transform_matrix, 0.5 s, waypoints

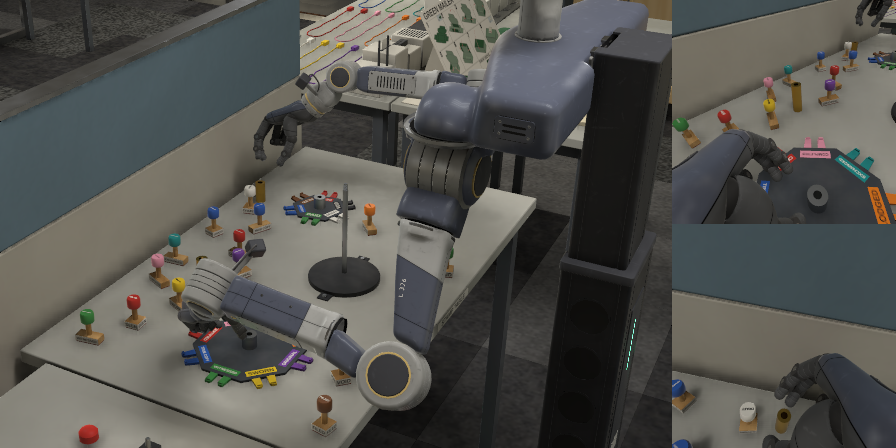R 667 -271 117, 7 47 -88, 99 -15 -1, 38, tips 15 20 124, 24 73 125, 6 73 125, -10 40 66, -22 39 60. L 434 252 63, -16 -46 -88, -94 34 0, 41, tips 15 -19 124, 24 -75 125, 6 -75 125, -10 -40 66, -22 -39 59. Base. Camera -366 1414 1005, 41 -78 -47, -89 -46 1
right matrix: 0.131 0.989 0.066 0.667 0.868 -0.147 0.474 -0.271 0.479 -0.005 -0.878 0.117; gripper: 0.038; thumb: 0.015 0.020 0.124; index: 0.024 0.073 0.125; middle: 0.006 0.073 0.125; ring: -0.010 0.040 0.066; little: -0.022 0.039 0.060
left matrix: -0.299 -0.940 -0.163 0.434 -0.822 0.341 -0.455 0.252 0.484 -0.002 -0.875 0.063; gripper: 0.041; thumb: 0.015 -0.019 0.124; index: 0.024 -0.075 0.125; middle: 0.006 -0.075 0.125; ring: -0.010 -0.040 0.066; little: -0.022 -0.039 0.059
base: 0.000 0.000 0.000

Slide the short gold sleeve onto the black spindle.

right matrix: 0.149 0.984 0.094 0.696 0.824 -0.177 0.538 -0.322 0.546 -0.002 -0.838 0.067; gripper: 0.037; little: -0.021 0.039 0.059
left matrix: -0.300 -0.939 -0.168 0.434 -0.822 0.344 -0.454 0.250 0.485 0.002 -0.875 0.060; thumb: 0.015 -0.018 0.124; middle: 0.006 -0.075 0.126; ring: -0.010 -0.040 0.067; little: -0.021 -0.038 0.059
